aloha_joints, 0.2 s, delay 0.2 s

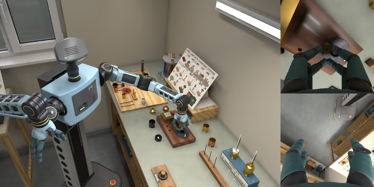R joints 37 135 -9 116 -42 102 102, 271 -389 425, 0 0 -100, 0 100 0, 112, tips 19 -66 131, 19 66 131, -19 66 131, -19 -66 131. L joints 60 38 -53 62 -119 93 14, 579 333 73, 0 1 -100, 100 -2 0, 19, tips 19 17 131, 19 -18 131, -19 -6 126, -19 6 127. Torso joints 765. Base. Camera 920 -759 1175, -41 69 -59, 86 51 0
[1.043, 0.672, -0.933, 1.087, -2.071, 1.616, 0.248, 0.17, 0.019, 0.017, 0.131, 0.019, -0.018, 0.131, -0.019, -0.006, 0.126, -0.019, 0.006, 0.127, 0.645, 2.352, -0.158, 2.022, -0.733, 1.780, 1.787, 1.00, 0.019, -0.066, 0.131, 0.019, 0.066, 0.131, -0.019, 0.066, 0.131, -0.019, -0.066, 0.131, 0.765, 0.000, 0.000, 0.000]

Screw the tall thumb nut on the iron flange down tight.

[1.054, 0.770, -1.022, 1.188, -1.975, 1.584, -0.737, 0.03, 0.018, 0.001, 0.125, 0.019, 0.004, 0.121, -0.019, 0.004, 0.122, -0.019, -0.004, 0.122, 0.646, 2.351, -0.159, 2.023, -0.734, 1.780, 1.786, 1.00, 0.019, -0.066, 0.131, 0.019, 0.066, 0.131, -0.019, 0.066, 0.131, -0.019, -0.066, 0.131, 0.765, 0.000, 0.000, 0.000]
